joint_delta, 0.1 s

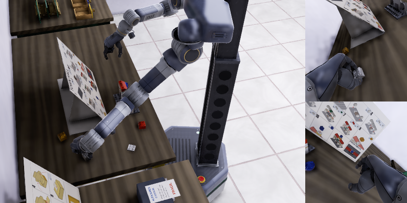R joints 68 52 -98 116 35 -66 29, 443 -160 103, 0 0 -100, 94 34 0, 35, tips 15 12 125, 15 81 125, 6 44 74, -9 40 66, -21 39 59. L joints 20 47 52 55 0 -101 -107, 488 440 22, 0 0 -100, -65 76 0, 14, tips 15 -26 124, 16 -68 125, 6 -43 72, -10 -40 64, -21 -39 58. Torso joints 572. Base. Camera 178 1380 1243, 2 -72 -69, -100 -4 1

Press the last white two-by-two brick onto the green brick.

R500500500500500500500501t500500500i500500500m500500500r500500500l500500500 L496504498517500484507486t501482496i502517495m500500497r500500497l501500498 B500500500
